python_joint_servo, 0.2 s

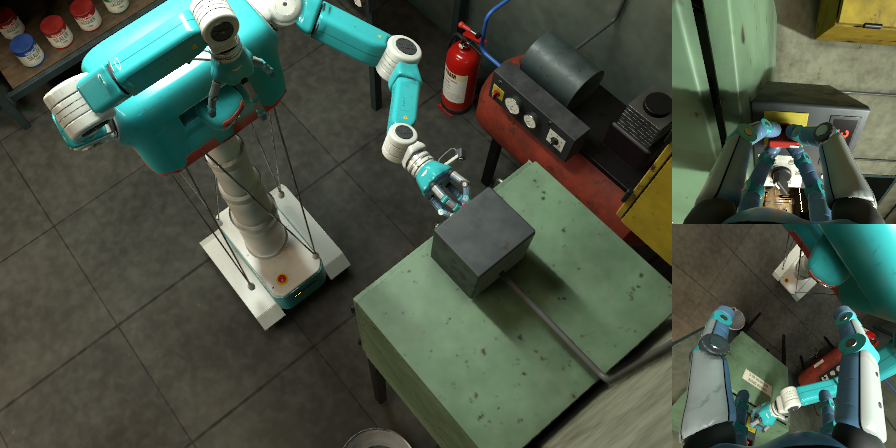R joints 142 32 -81 75 143 -102 -11, 290 21 446, 0 0 -100, 0 100 0, 126, tips 0 -73 123, 72 0 123, 0 72 123, -72 0 123. L joints 52 43 -39 91 -9 -47 -63, 709 260 248, 100 -1 0, 1 75 66, 12, tips 0 12 121, 14 0 123, 0 -13 123, -13 0 122. Torso joints 638. Camera 1061 -228 1479, -37 19 -91, 61 79 -8
right.servo_j([2.485, 0.554, -1.422, 1.306, 2.494, -1.775, -0.194])
right.gripper.move(0.126)
right.move_thumb(0.000, -0.073, 0.123)
right.move_index(0.072, 0.000, 0.123)
right.move_middle(0.000, 0.072, 0.123)
right.move_ring(-0.072, 0.000, 0.123)
left.servo_j([0.913, 0.756, -0.683, 1.593, -0.152, -0.817, -1.093])
left.gripper.move(0.012)
left.move_thumb(0.000, 0.012, 0.121)
left.move_index(0.014, 0.000, 0.123)
left.move_middle(0.000, -0.013, 0.123)
left.move_ring(-0.013, 0.000, 0.122)
torso.move(0.638)

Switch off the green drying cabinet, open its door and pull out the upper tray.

right.servo_j([2.486, 0.552, -1.422, 1.303, 2.494, -1.776, -0.193])
left.servo_j([0.911, 0.758, -0.682, 1.595, -0.157, -0.822, -1.092])
left.gripper.move(0.000)
left.move_thumb(0.000, 0.007, 0.119)
left.move_index(0.005, 0.000, 0.119)
left.move_middle(0.000, -0.004, 0.118)
left.move_ring(-0.005, 0.000, 0.118)
